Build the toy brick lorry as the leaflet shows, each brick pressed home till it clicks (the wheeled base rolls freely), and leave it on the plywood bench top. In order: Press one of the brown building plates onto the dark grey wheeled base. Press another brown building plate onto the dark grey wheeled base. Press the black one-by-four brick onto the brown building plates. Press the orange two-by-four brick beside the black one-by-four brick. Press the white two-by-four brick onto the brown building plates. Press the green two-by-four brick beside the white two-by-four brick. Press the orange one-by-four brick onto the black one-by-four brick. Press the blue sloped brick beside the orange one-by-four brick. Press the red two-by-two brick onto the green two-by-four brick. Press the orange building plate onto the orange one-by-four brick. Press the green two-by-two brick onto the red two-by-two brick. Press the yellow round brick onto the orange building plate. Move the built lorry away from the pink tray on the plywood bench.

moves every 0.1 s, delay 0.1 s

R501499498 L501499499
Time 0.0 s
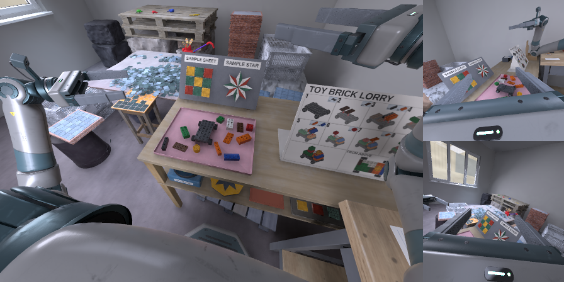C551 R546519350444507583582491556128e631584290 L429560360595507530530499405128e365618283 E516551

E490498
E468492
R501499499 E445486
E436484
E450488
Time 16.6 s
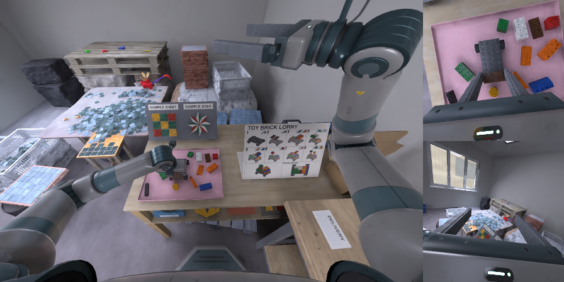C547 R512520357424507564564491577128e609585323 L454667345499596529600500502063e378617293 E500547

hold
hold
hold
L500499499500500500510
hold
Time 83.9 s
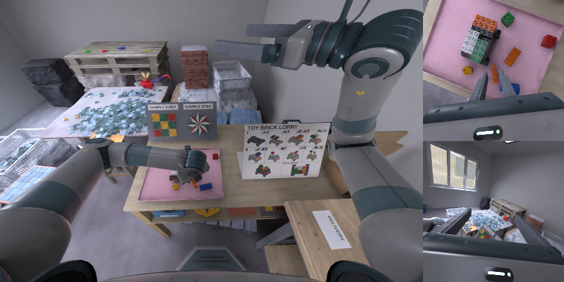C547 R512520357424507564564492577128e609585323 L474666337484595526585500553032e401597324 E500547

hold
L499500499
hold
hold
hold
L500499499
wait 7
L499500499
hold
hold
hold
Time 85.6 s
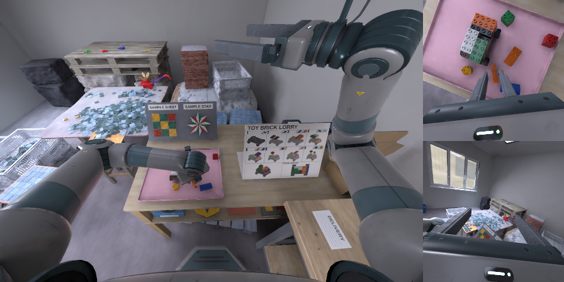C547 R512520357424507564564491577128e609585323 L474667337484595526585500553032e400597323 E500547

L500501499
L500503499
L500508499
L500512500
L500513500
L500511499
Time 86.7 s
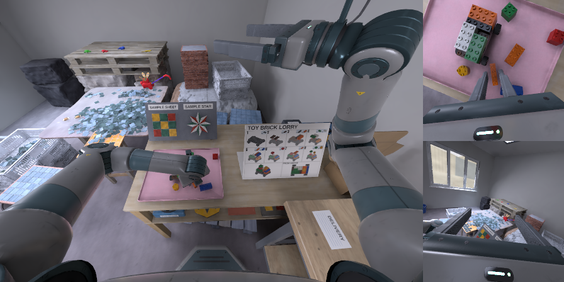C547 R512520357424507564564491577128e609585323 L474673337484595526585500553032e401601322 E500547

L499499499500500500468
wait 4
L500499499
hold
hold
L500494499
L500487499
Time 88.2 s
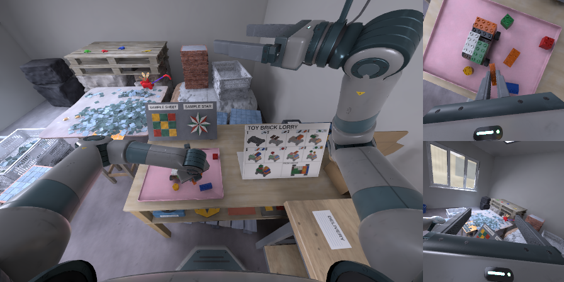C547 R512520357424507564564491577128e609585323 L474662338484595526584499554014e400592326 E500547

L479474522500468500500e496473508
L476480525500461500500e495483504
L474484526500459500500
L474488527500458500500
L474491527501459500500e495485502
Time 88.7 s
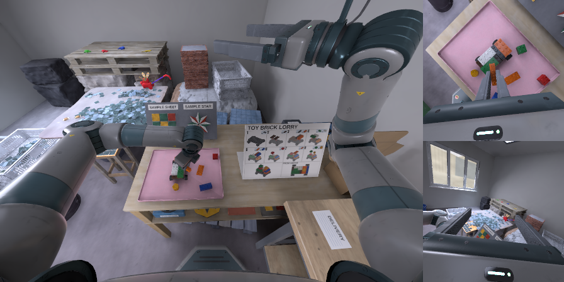C547 R512520357424507564564491577128e609585323 L465651347474595514549500587014e398581329 E500547

L475498527501464500500e495485502
L477503527501472500500
L483512519500483500500
L490517511501492500500
L496516504
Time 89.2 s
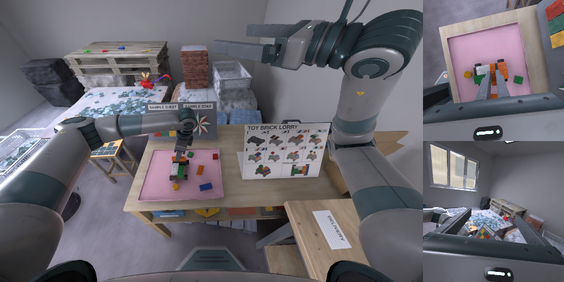C547 R512520357424507564564492577128e609585323 L454651360470595499499501600014e396578329 E500547

L499511501
L500505500
L500502499500500500500
hold
hold
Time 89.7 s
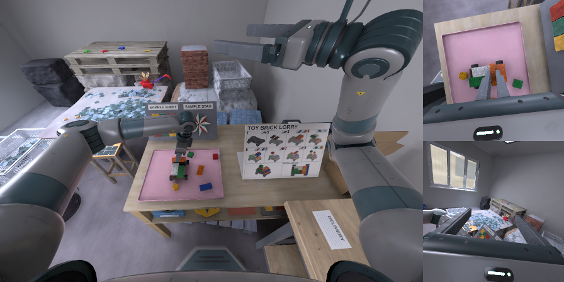C547 R512520357424507564564491577128e609585323 L453656361470595500497500600014e396581328 E500547

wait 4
L500500499
L501501500
L501504500
L501506500501500500500
L500507499
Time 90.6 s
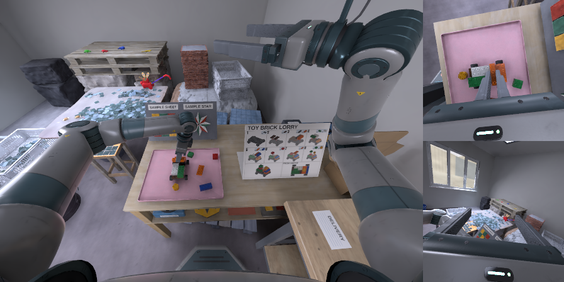C547 R512520357424507564564491577128e609585323 L453657361470595499497500600014e396581328 E500547

L500505499
hold
L500500498
L500500498
L500501498
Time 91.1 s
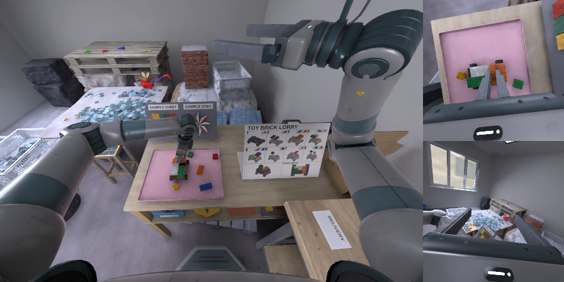C547 R512520357424507564564491577128e609585323 L454659361470595500497499600014e397582328 E500547

L500501499
L501501499
L502501499
L502501499
L501501499500500500500
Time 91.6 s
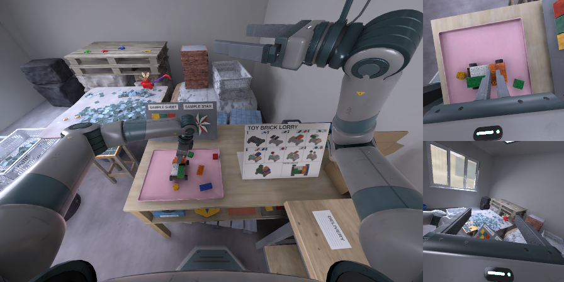C547 R512520357424507564564491577128e609585323 L454659361469595500497499600014e397583328 E500547

hold
L500501499
hold
hold
hold
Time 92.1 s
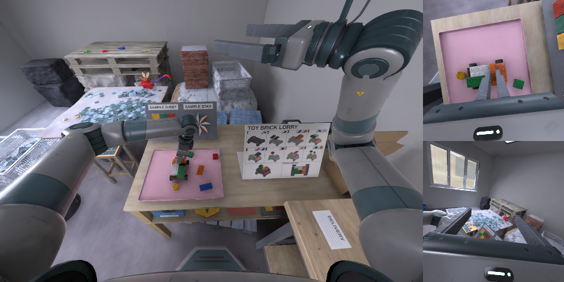C547 R512520357424507564564491577128e609585323 L454659361469595500497499600014e397583328 E500547

L500505499
L500508499
L499511498499500500500
L499511498
L499511498
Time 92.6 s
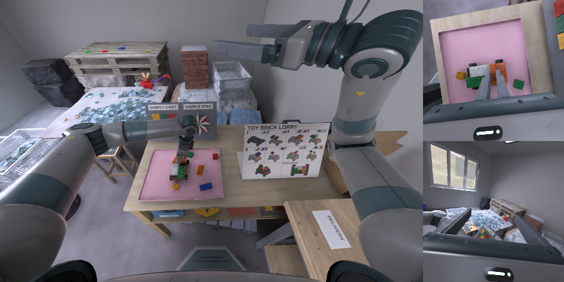C547 R512520357424507564564491577128e609585323 L454660362469595500497499600014e398583329 E500547

L499510498
L499506498
L499502498500500499500
L499501498
hold
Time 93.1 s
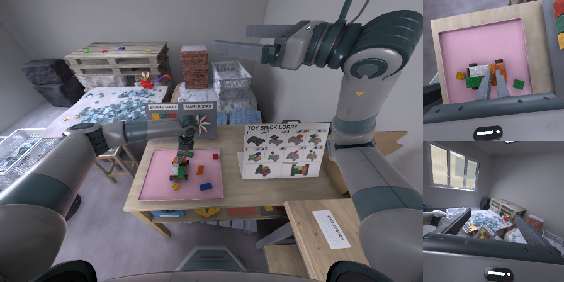C547 R512520357424507564564492577128e609585323 L454660362469595500497499600014e398583328 E500547

hold
hold
hold
hold
hold
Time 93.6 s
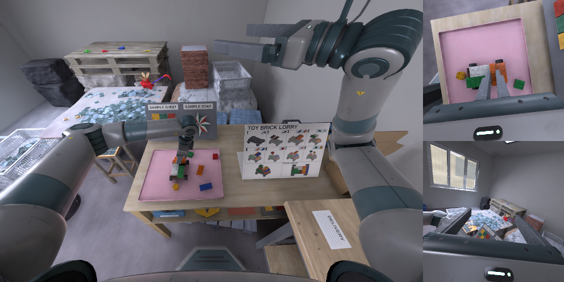C547 R512520357424507564564491577128e609585323 L454660361469595500497499600014e397583328 E500547

L500499499500500500500
hold
hold
hold
L499499499500500500510
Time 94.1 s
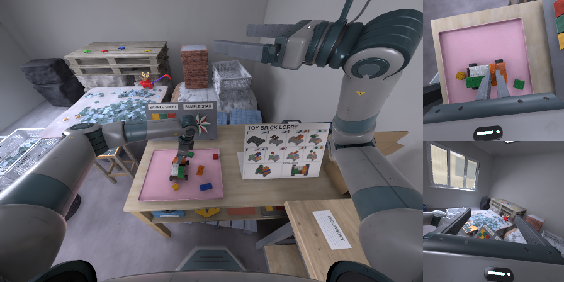C547 R512520357424507564564492577128e609585323 L454660361469595500497499600014e398583328 E500547

hold
hold
L500495499
L501489498500500499500
L506482494500502499500
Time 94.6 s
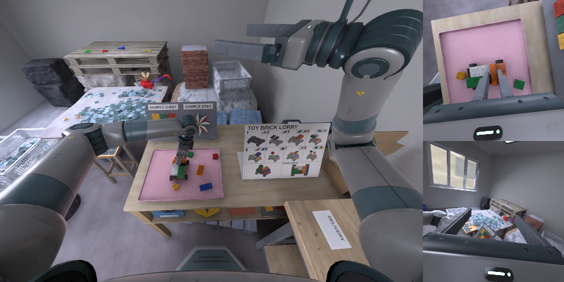C547 R512520357424507564564491577128e609585323 L454659361469595500497499600024e398583328 E500547

L512478489500506499507
L520481482499514498500
L526488477499523497516
L530495474498531496500
L531499474498537496517
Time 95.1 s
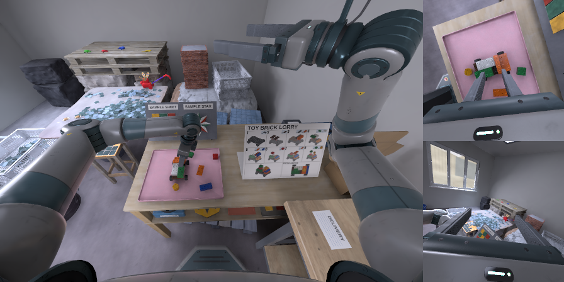C547 R512520357424507564564491577128e609585323 L462652355472596505518500598048e398580329 E500547

L531502474499539497500
L531504474500540498515e510498505
L531506474501540499500
L531506475502540500500
L530508475502539501500
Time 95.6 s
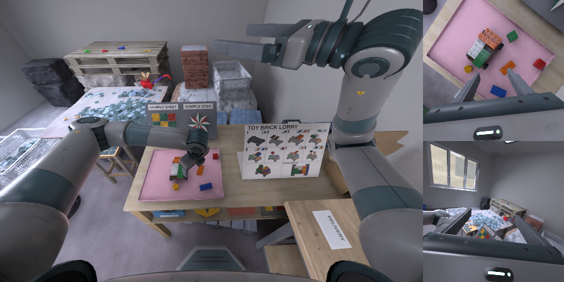C547 R512520357424507564564491577128e609584323 L476654343483597519572499569080e402580331 E500547

L529510475503537502500
L528514476503530502500e523506505
L525518477502522502500e524509504
L518521484501512501500
L510522490
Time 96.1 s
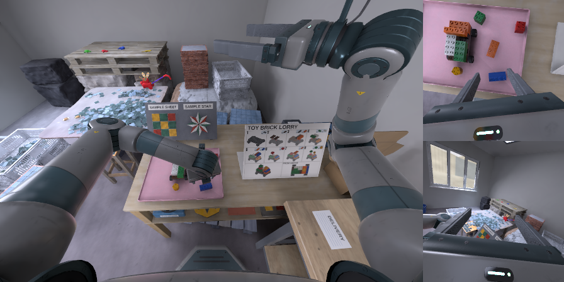C547 R512520357424507564564492577128e609585323 L489660333491595529596500528080e412582334 E500547

L503517495500501500500
L500511498
L499505499
hold
hold
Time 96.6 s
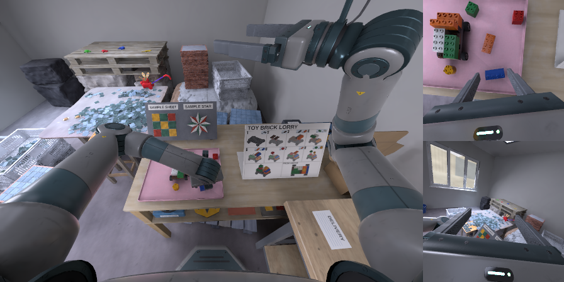C547 R512520357424507564564492577128e609585323 L490666332492595529597500525080e415587333 E500547

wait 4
L500502499
L501505500
L501510500500501500500
L500513500
L500514499
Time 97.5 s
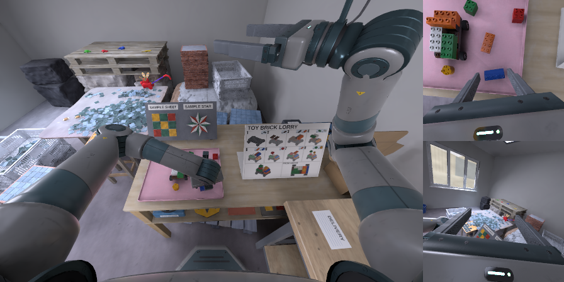C547 R512520357424507564564492577128e609585323 L491669332492595529597501525080e415588332 E500547

L500512499
L500508499501500499500
hold
L499501499
L499500499500500500500
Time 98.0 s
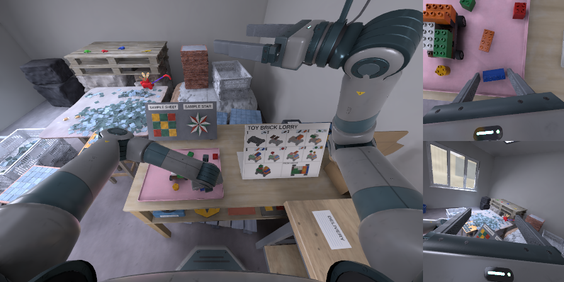C547 R512520357424507564564492577128e609585323 L491673332493595530597500525080e415592331 E500547

hold
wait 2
L500499499500500500460
L500499499500500500460
L499499499500500500460
L499499499500500500490
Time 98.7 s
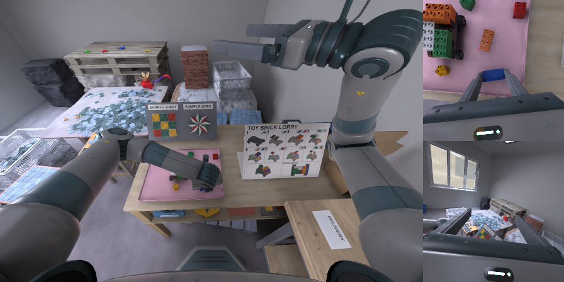C547 R512520357424507564564492577128e609585323 L491674332492595530597500525062e415592331 E500547

L499499499500500500490
L500499499500500500490
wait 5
L499494499e500494502
L498488500e499489504
L495477503500501500500
L491468507500502500500
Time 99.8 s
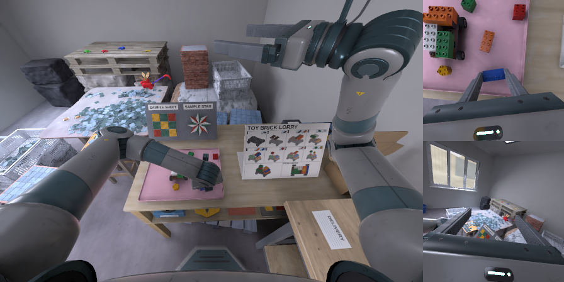C547 R512520357424507564564492577128e609585323 L491671332492595529597500525062e415590332 E500547

L482462516500504500500
L474462524500505500500
L467466531500506500500e458461497
L463471534500507500500
L460476536500508500500
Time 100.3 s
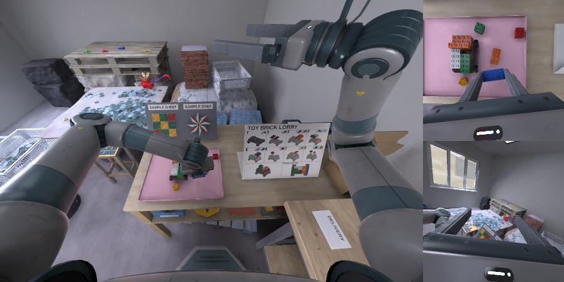C547 R512520357424507564563492577128e609585323 L481655342495595530598500518062e404577333 E500547

L459479537500508500500
L459482538500507500500
L459486539501507500500e463479482
L461493537501506500500
L464500534501504500500
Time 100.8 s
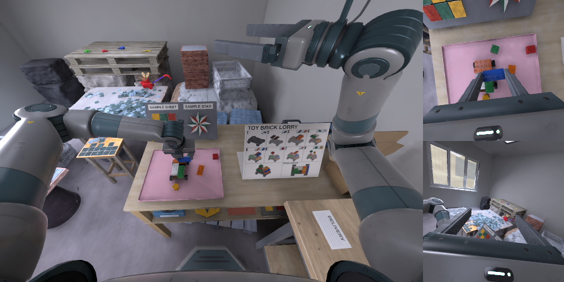C547 R512520357424507564563491577128e609585323 L462647359498595530600500506062e384564325 E500547

L474508524
L485514513
L494514504
L499509501
L501505499
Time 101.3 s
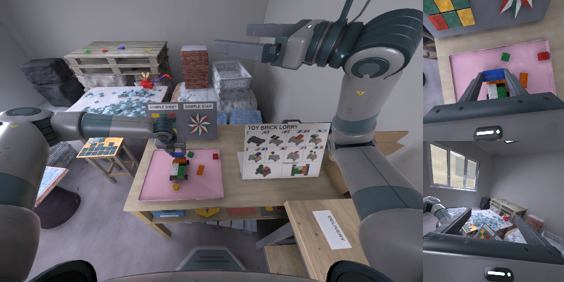C547 R512520357424507564564491577128e609584323 L453652368499595531600500503062e377564321 E500547

L501502499500501500500
hold
hold
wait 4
L500500499
L500501499
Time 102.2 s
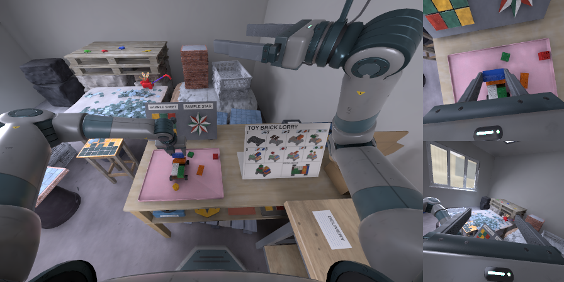C547 R512520357424507564564491577128e609584323 L453653368499595531600500502062e377565321 E500547

L500505499499499500500
L500508499
L500512498500500500500
L500513498e503506501
L500510498
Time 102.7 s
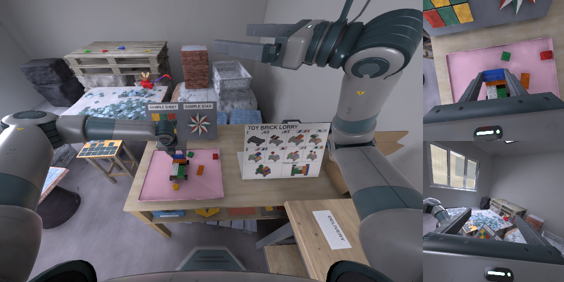C547 R512520357424507564564491577128e609584323 L454657368499595530600500503062e377567321 E500547

L500506498
L500503498
L500503498
hold
L501501499
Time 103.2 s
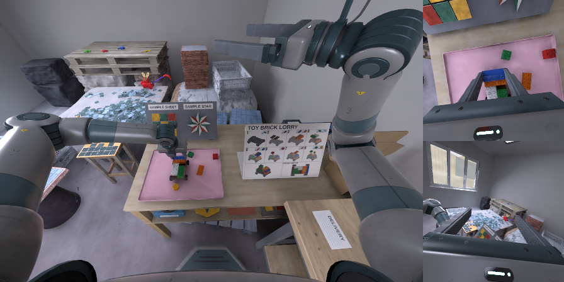C547 R512520357424507564564491577128e609585323 L453660367499595530600500503062e378568321 E500547

L502500499
L503501499
L501501499
L500501499
L500505499
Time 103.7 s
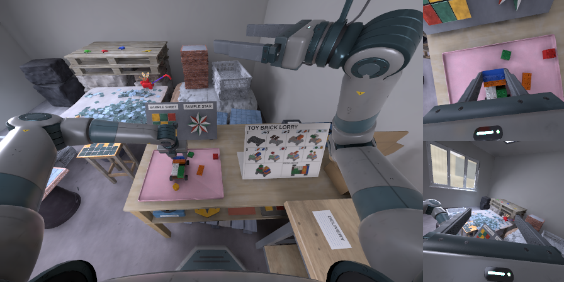C547 R512520357424507564564491577128e609585323 L454660368499595530600500503062e378569321 E500547

L499508499499500500500
L499511499
L499513498
hold
hold
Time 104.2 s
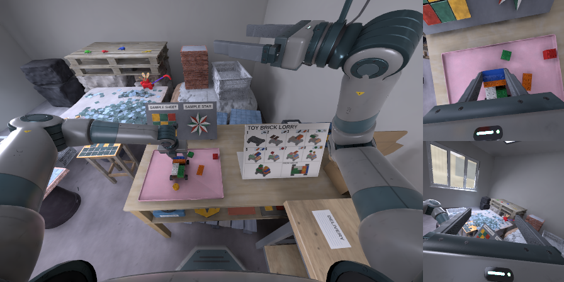C547 R512520357424507564564491577128e609585324 L454661369499595531600500503062e378570322 E500547

L499505497
L499501497499500500500
L499500498
hold
hold
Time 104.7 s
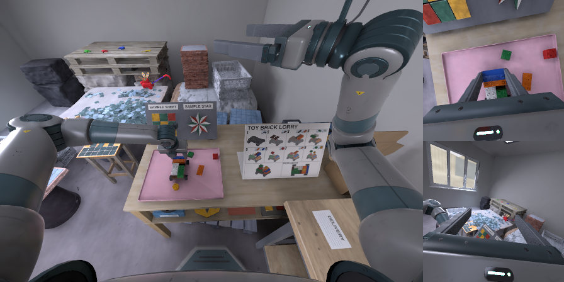C547 R512520357424507564564492577128e609585323 L454661368499595530600500503062e378569321 E500547

hold
L500500498500500500510
hold
hold
hold
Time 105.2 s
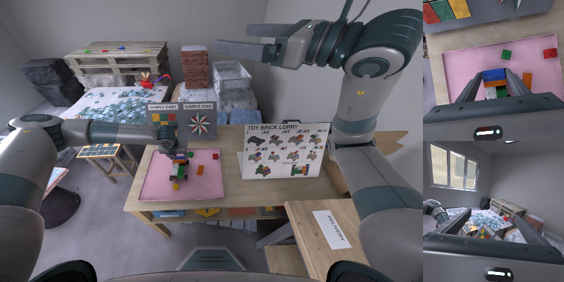C547 R512520357424507564564491577128e609584323 L454661367499595530600500503072e378569321 E500547

L500495499
L500489499
L501479499
L502468499e500481503
L509466501499503500500e506479507
L521473504498508501500e514483512
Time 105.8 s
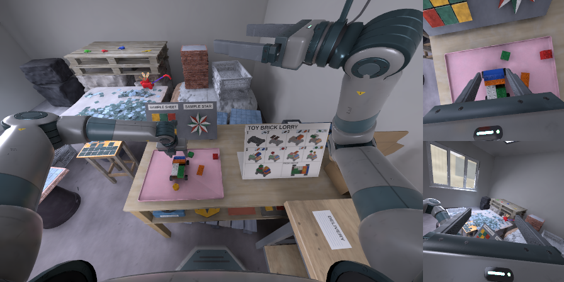C547 R512520357424507564564491577128e609584323 L454655368499595530600500503072e378566321 E500547

L532485506497518501494e522487516
L538494508496527501500e526491517
L540500508496536501492
L541504507496541500500
L540506506497543499491
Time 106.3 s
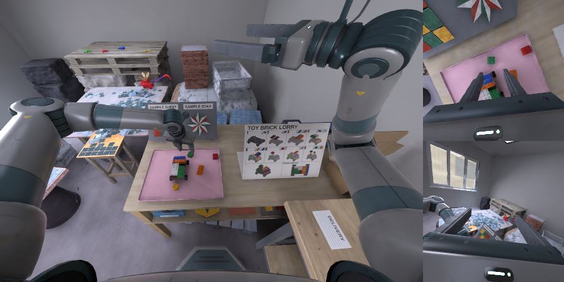C547 R512520357424507564564492577128e609585323 L467648371506597524596501472059e386560327 E500547

L540507506498544498500
L540508507500545497500
L540509506501545495500
L539511506503544494500
L538512506504542493500
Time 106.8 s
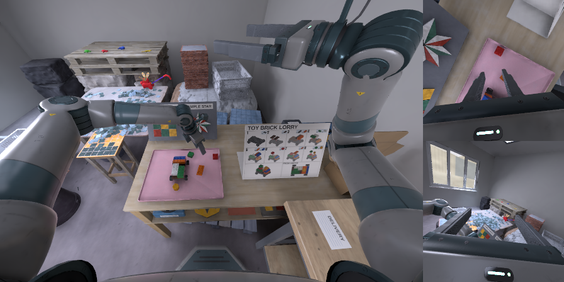C547 R512520357424507564564491577128e609585323 L486652374522597511555497417050e397563332 E500547

L537514506505537493500
L535518506504529494500
L528521505503519496500
L519523504502510498500e523518503
L510521501e514512501
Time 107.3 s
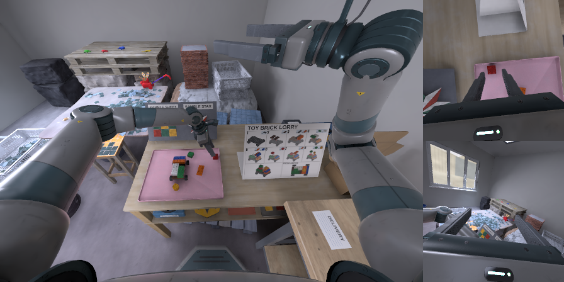C547 R512520357424507564564491577128e609585323 L502660377534594501506499400050e408572335 E500547

L503514500e508509500
L500508499
L499503499
hold
hold
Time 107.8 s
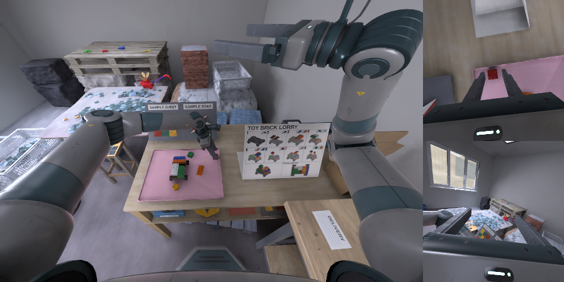C547 R512520357424507564564491577128e609585323 L505666378535594501502500400050e412576335 E500547

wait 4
L501501500
L501504501
L502509502
L502513502
L501514500
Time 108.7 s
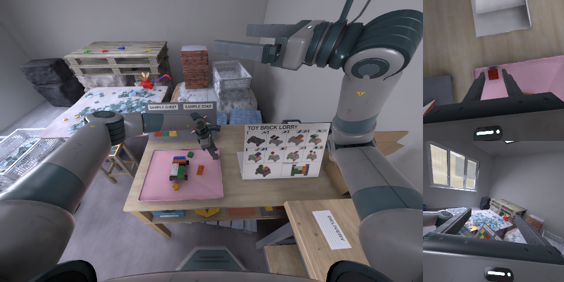C547 R512520357424507564564492577128e609585323 L505668379535594501503500400050e413577335 E500547

L500513499
L499508499
hold
L499500500
hold
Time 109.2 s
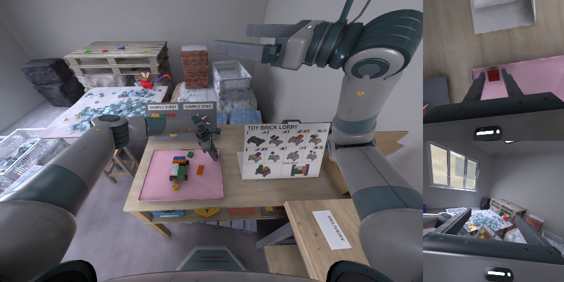C547 R512520357424507564564492577128e609585323 L505673379535594501503500400050e415580335 E500547

hold
hold
L500499499500500499460
L500499498500500499460
L499499499500500500461
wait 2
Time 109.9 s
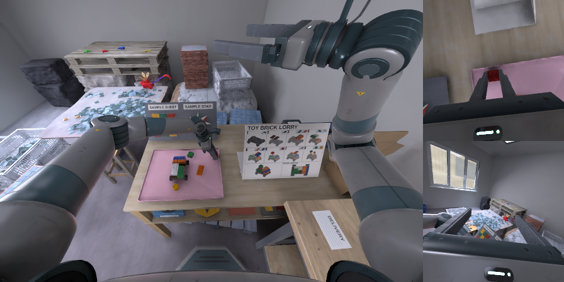C547 R512520357424507564564491577128e609585323 L505673379535594501503500400030e414581334 E500547

hold
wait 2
L499494498
L498486497
L492475494
L484466489
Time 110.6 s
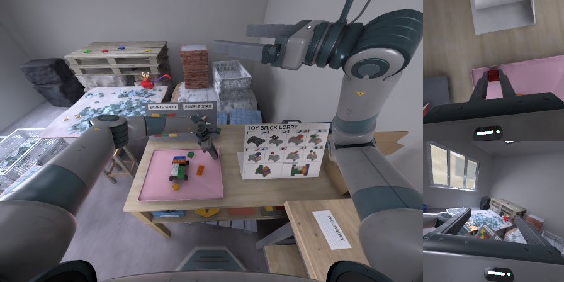C547 R512520357424507564564492577128e609585323 L505672379535594501503500400030e414579334 E500547

L471463481
L461464474
L453470469
L450474467e448480480
L449478466e448482476
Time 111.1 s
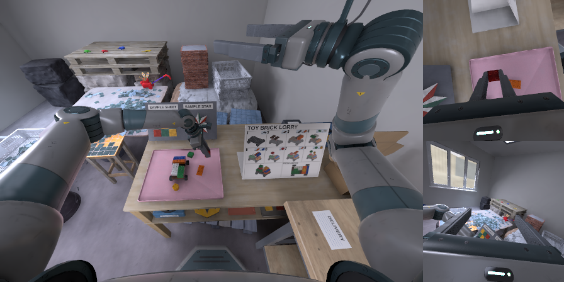C547 R512520356423507564563491577128e609585323 L492657371535594502503501400030e396569331 E500547

L449480465e448483472
L448483465
L447486465
L448492466
L453498469
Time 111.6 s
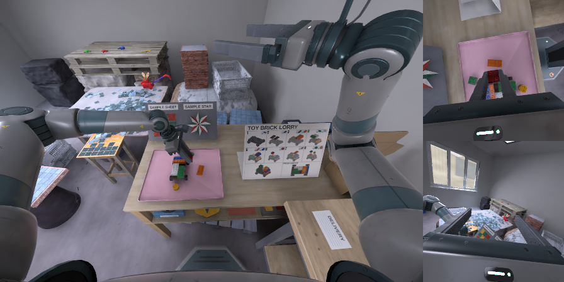C547 R512520357423507564563491577128e609585323 L469648356535594502503501400030e372562317 E500547

L466508477
L480515486
L492515493
L498511498
L500505499
